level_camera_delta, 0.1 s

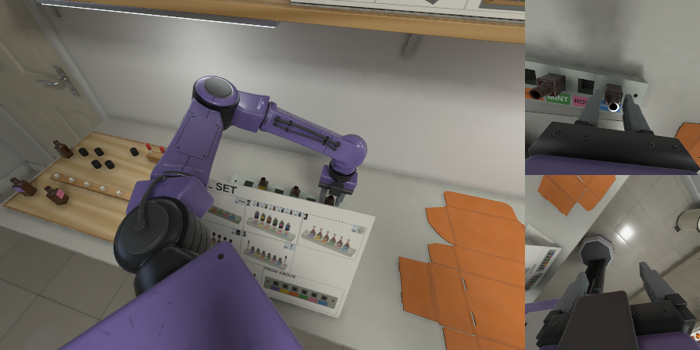R 376 294 -144, 0 100 0, 60 0 -80, 94. L 213 594 400, 0 100 0, 95 0 -32, 39. Base. Head 53 50. Camera 1536, 0 77 64, 100 0 0

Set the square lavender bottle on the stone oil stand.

R500500500 L468450519500487500500 B500500500 E500500
